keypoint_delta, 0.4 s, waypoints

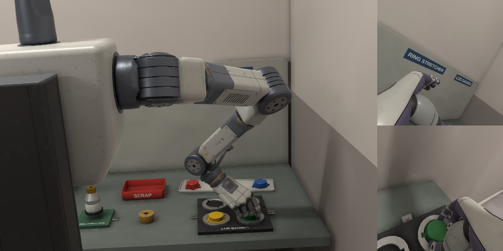R 145 619 1225, 34 90 29, 64 0 -77, 29, tips 15 17 124, 15 77 126, 6 44 67, -9 41 60, -21 40 55. L -359 308 1454, 98 20 3, -4 34 -94, 96, tips 15 12 123, 21 -106 124, 4 -106 125, -13 -107 122, -28 -104 102. Base. Camera 654, -2 26 96, 100 6 0

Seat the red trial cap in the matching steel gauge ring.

R500500500494500507506500493t500494500i500507500m500500506r499500503l500499503 B500499500
